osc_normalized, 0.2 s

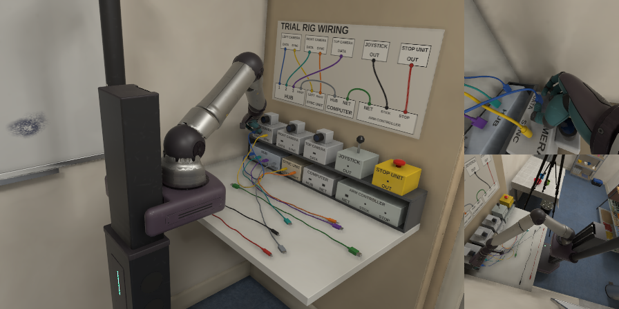R 694 377 165, 62 2 -78, -5 100 -2, 12, tips 22 27 107, 17 64 109, 7 45 64, -10 43 56, -22 41 51. Base. Camera -446 -806 683, 60 71 -36, 77 -63 4

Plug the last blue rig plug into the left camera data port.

[-0.031, -0.001, 0.031, 0.000, 0.000, 0.000, 0.71, -0.010, 0.020, -0.005, 0.005, -0.010, 0.000, 0.000, -0.008, 0.018, 0.000, 0.003, 0.005, 0.001, -0.008, 0.017, 0.000, 0.000, 0.000]
